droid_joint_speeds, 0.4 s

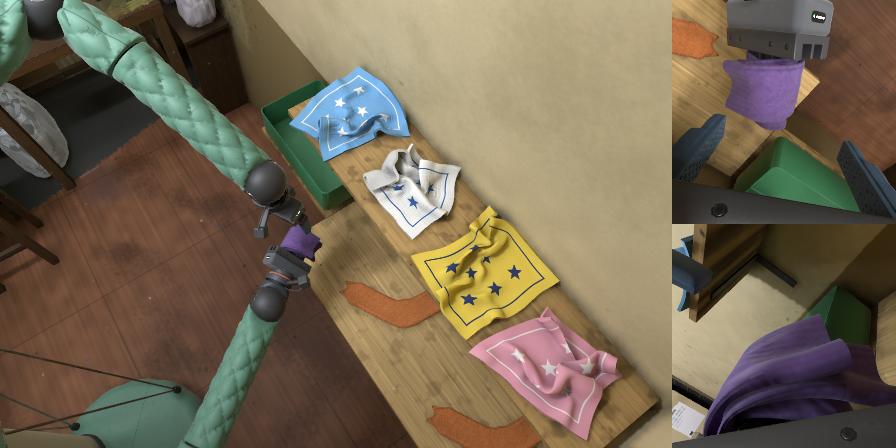R joints 14 11 -37 86 -135 -3 -166, 826 71 952, 83 55 7, 45 -59 -67, 3. L joints 94 28 -121 97 80 -58 99, 798 83 1033, 14 1 -99, -42 90 -5, 99. Torso joints 929. Base. Camera 624 -424 2079, 23 37 -90, 83 -55 -2

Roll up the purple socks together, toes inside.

[0.00, 0.00, -0.01, 0.00, 0.33, 0.00, 0.38, 0.98, -0.05, -0.12, 0.04, -0.12, 0.11, -0.13, 0.23, 0.10, 0.000, 0.000, 0.000, 0.000]
